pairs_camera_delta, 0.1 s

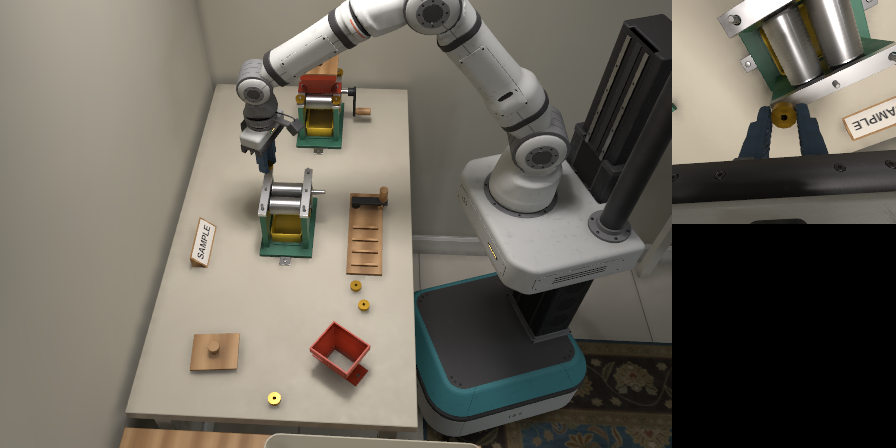R -154 -137 1387, 1 63 77, -42 71 -57, 24. Base. Camera 1142, -1 -63 -77

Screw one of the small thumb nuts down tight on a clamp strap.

position x=+1 y=+5 z=+5 rotation rx=+0.0 ry=-0.1 rz=+0.0 grip=-24 | base forward=+0 left=+0 turn_left=+0.0
